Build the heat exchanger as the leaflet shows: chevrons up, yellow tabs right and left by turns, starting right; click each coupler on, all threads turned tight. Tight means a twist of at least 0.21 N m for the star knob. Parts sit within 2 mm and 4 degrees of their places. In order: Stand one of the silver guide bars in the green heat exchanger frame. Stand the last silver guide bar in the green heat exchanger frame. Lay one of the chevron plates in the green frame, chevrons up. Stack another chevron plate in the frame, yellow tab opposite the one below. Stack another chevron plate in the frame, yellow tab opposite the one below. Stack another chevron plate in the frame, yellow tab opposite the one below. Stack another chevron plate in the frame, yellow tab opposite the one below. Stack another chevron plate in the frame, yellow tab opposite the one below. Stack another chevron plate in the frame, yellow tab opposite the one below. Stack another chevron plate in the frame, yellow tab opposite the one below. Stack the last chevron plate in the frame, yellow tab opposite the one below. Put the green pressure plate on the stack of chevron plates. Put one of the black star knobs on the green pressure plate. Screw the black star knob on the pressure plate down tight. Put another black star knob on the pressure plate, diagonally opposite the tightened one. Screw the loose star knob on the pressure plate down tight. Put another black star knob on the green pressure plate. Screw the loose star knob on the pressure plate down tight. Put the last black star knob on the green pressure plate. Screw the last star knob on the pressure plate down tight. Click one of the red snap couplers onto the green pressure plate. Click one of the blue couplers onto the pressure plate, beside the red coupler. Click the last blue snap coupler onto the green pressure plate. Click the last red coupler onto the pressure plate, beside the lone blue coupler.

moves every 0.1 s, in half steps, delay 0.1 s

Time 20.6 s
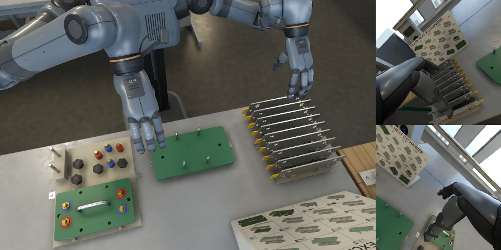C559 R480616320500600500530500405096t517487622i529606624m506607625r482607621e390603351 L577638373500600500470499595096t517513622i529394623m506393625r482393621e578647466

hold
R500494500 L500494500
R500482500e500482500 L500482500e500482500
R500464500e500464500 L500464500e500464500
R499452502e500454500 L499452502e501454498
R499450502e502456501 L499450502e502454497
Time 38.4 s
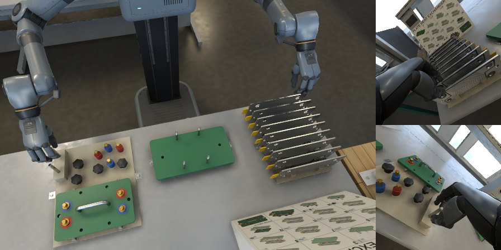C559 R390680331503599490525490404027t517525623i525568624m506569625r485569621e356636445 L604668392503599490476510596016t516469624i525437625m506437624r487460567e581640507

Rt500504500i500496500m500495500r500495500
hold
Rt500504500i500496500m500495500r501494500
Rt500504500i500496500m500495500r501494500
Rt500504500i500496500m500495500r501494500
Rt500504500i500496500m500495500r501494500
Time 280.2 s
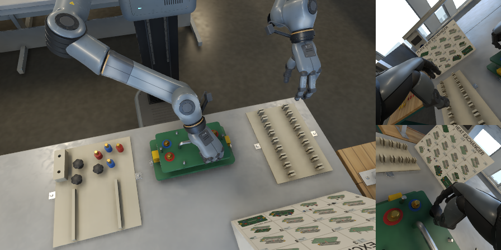C559 R520676327500600500565500424015t509524623i525566625m506545563r486543556e423600376 L585642370504598483475518595067t516495624i527412625m506412625r487460567e596579488

Rt502495500i501505500m500500502r500499502
Rt504492500i501510499m500499506r500499505
Rt505494501i501510500m500498507r500499505
Rt504497501i500505500m500499507r500499506
R502500501t503500500m500500505r500499505 L502500501
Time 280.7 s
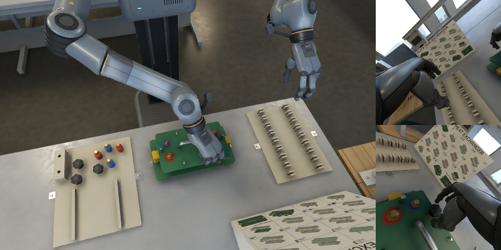C559 R520676327500600500565500424027t514516623i526576625m506543570r487541561e423600376 L585641370504598483475518595067t516495624i527412625m506412625r487460567e596579488

Rt502501500i500499500m500501504r500499504
hold
Rr500500501
R500496500
R500478500
R496458499 L497500500
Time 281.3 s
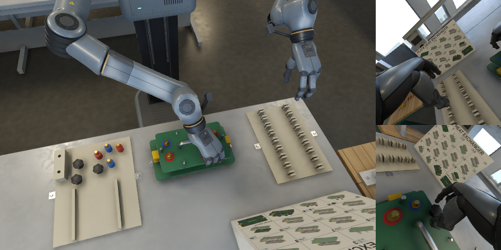C559 R520676327500600500565500424026t516517623i526576625m506544575r487540566e423600376 L585642370504598483475518595067t516495624i527412625m506412625r487460567e596579488

R474446498500508500500
R447448498500520500500e452466501
R419470495500532500500e436470505
R398494494500538500500 L498498499
R389508495502540501500
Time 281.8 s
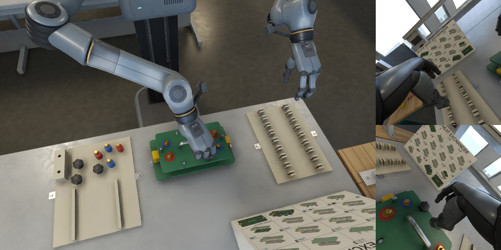C559 R510665326500600499554499416026t516517623i526576625m506544575r487540566e413593376 L585642370504598483475518595067t516495624i527412625m506412625r487460567e596579488

R389508492502542501500
R389508492502544501500e430494520
R388508494502542501500e439490522
R388510494502542501500e439492525
R388510494500542500500e445494527
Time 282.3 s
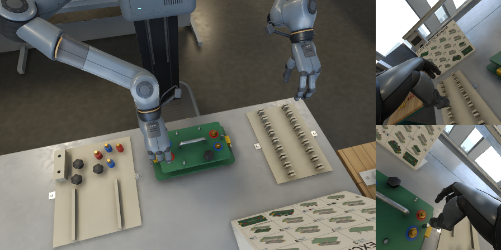C559 R480667325500600500518500402026t516517623i526576625m506544575r487540566e394591381 L585641370504598483475518595067t516495624i527412625m506412625r487460567e596579488

R388510494500542500500
R388506494500542503500
R390506493500542503500
R390512493502542501500e459494529
R393526493502536501500e465496527
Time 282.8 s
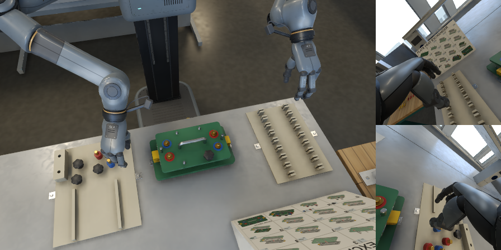C559 R450669323500600500479500402026t516517623i526576625m506544575r487540566e379590389 L585641370504598483475518595067t516495624i527412625m506412625r487460567e596579488

R400540493500528503500e470504523
R421552496499518502500
R442556497500508500500
R464544498
R483524500
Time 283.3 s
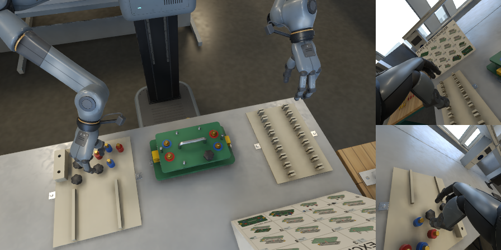C559 R427680322500600500458500409026t516517623i526576625m506544575r487540566e372592395 L585641370504598483475518595067t516495624i527412625m506412625r487460567e596579488

R493510500 L502500501
hold
hold
R502500501
hold
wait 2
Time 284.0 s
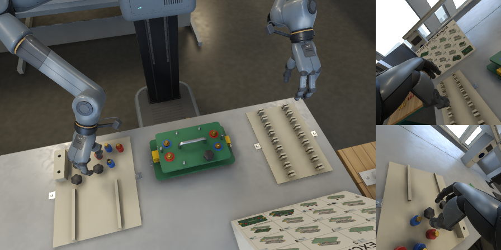C559 R424683321500600500458500409026t516517623i526576625m506544575r487540566e371594395 L585641370504598483475518595067t516495624i527412625m506412625r487460567e596579488

R501512498500504500500
R500524497500508500500
R500532497500508500500
R500534497
R502532501500502500500
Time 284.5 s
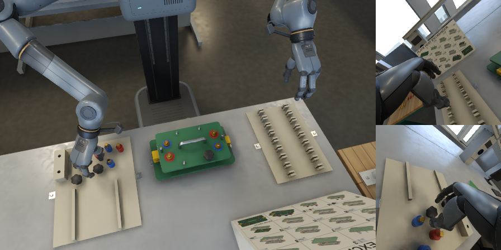C559 R425688321500600500454500411026t516517623i526576625m506544575r487540566e373596394 L585641370504598483475518595067t516495624i527412625m506412625r487460567e596579488

R499524502
R500512500
hold
hold
Rt501502500i500497500
Rt500505500i499495500
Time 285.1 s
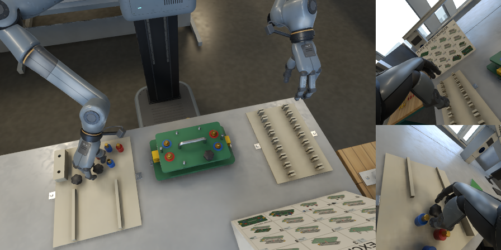C559 R425693321500600500453500412026t516517623i526576625m506544575r487540566e374599393 L585641370504598483475518595067t516495624i527412625m506412625r487460567e596579488

hold
Rt500504500i500495500
Rt500503500i499495500
Rt500503500i499495500
Rt500504500i499495500
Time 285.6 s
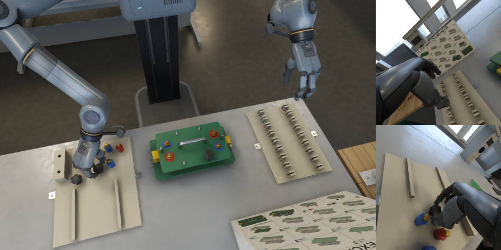C559 R425693321500600500453500412017t517523623i525568625m506544575r487540566e374599393 L585641370504598483475518595067t516495624i527412625m506412625r487460567e596579488

Rt500501500i500498500
Rt501506499i500493498m500500499r500500499
Rt501512497i499488496m500500497r500500497
Rt502516496i499485495
Rm500500497r500500497
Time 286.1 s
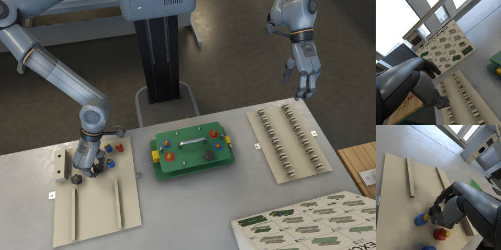C559 R424693321500600500453500412014t516524623i525565625m506544573r487540564e374599393 L585641370504598483475518595067t516495624i527412625m506412625r487460567e596579488

Rt503516496i499484495m500500497r500500497
Rm500500497r500500497
Rm500500497r500500497
R500496500e502492497
R500480500m500500497r500501497
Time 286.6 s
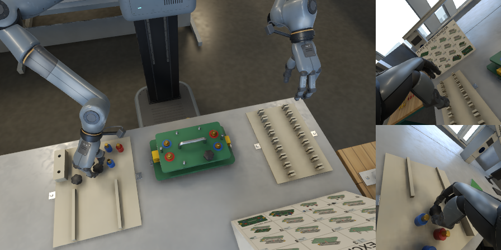C559 R424693321500600500453500412013t515525623i525565625m506544568r487540560e374599393 L585642370504598483475518595067t516495624i527412625m506412625r487460567e596579488

R500458500
R504434501t504515497m500500497
R512416504r500501499
R524408511500496500500
R542410517500488500500e496456509
